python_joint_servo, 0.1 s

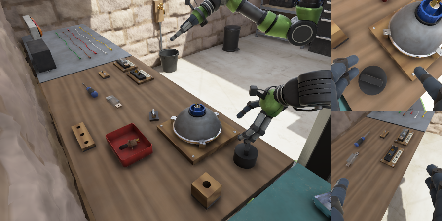R joints 32 -6 125 40 -73 78, 530 -430 284, 62 -44 -65, -57 -82 0, 126, tips 0 -75 146, 12 74 147, -12 74 147. L joints -7 -15 112 48 -79 61, 461 73 126, 55 -21 -81, -36 -93 0, 93, tips 0 55 146, 12 -55 147, -12 -55 147. Torso joints 749. Camera 782 540 589, -13 -79 -59, -98 21 -7
right.servo_j([0.562, -0.100, 2.181, 0.696, -1.271, 1.365])
right.gripper.move(0.126)
right.move_thumb(0.000, -0.075, 0.146)
right.move_index(0.012, 0.074, 0.147)
right.move_middle(-0.012, 0.074, 0.147)
left.servo_j([-0.121, -0.257, 1.963, 0.844, -1.376, 1.064])
left.gripper.move(0.093)
left.move_thumb(0.000, 0.055, 0.146)
left.move_index(0.012, -0.055, 0.147)
left.move_middle(-0.012, -0.055, 0.147)
torso.move(0.749)

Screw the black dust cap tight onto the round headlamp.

right.servo_j([0.561, -0.099, 2.179, 0.695, -1.270, 1.366])
left.servo_j([-0.031, -0.421, 1.998, 0.935, -1.191, 0.855])
left.gripper.move(0.094)
left.move_thumb(0.000, 0.056, 0.146)
left.move_middle(-0.012, -0.056, 0.147)
